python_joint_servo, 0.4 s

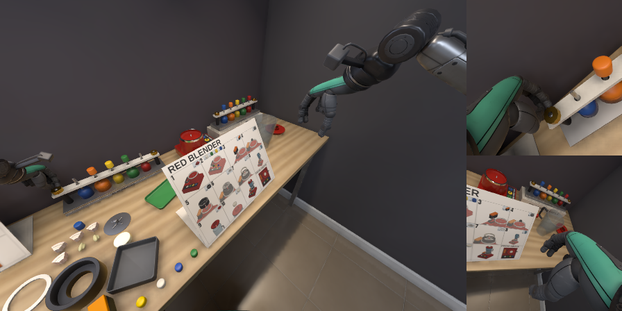R joints 85 61 -57 110 76 -84 31, 497 -216 367, -1 1 -100, 97 26 -1, 63, tips 15 7 125, 24 85 125, 6 85 125, -10 40 66, -22 39 59. L joints 26 74 -26 66 63 -48 25, 484 670 111, 1 0 -100, -82 -58 -1, 0, tips 6 -52 116, 23 -59 125, 7 -60 125, -10 -43 55, -22 -42 50. Torso joints 323. Base. Head 0 36. Camera 110 2 571, 78 0 -63, 0 -100 0
right.servo_j([1.486, 1.072, -1.001, 1.928, 1.335, -1.467, 0.547])
right.gripper.move(0.063)
right.move_thumb(0.015, 0.007, 0.125)
right.move_index(0.024, 0.085, 0.125)
right.move_middle(0.006, 0.085, 0.125)
right.move_ring(-0.010, 0.040, 0.066)
right.move_little(-0.022, 0.039, 0.059)
left.servo_j([0.462, 1.299, -0.450, 1.151, 1.093, -0.833, 0.440])
left.gripper.move(0.000)
left.move_thumb(0.006, -0.052, 0.116)
left.move_index(0.023, -0.059, 0.125)
left.move_middle(0.007, -0.060, 0.125)
left.move_ring(-0.010, -0.043, 0.055)
left.move_little(-0.022, -0.042, 0.050)
torso.move(0.323)
base.move(0.000, 0.000, 0.000)
head.move(0.000, 0.629)

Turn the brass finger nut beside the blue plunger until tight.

right.servo_j([1.487, 1.069, -1.002, 1.928, 1.334, -1.468, 0.548])
right.move_little(-0.021, 0.039, 0.059)
left.servo_j([0.466, 1.318, -0.440, 1.173, 1.109, -0.860, 0.441])
left.gripper.move(0.005)
left.move_thumb(0.015, -0.036, 0.124)
left.move_middle(0.006, -0.059, 0.125)
left.move_ring(-0.010, -0.042, 0.059)
left.move_little(-0.021, -0.041, 0.053)
head.move(-0.003, 0.626)
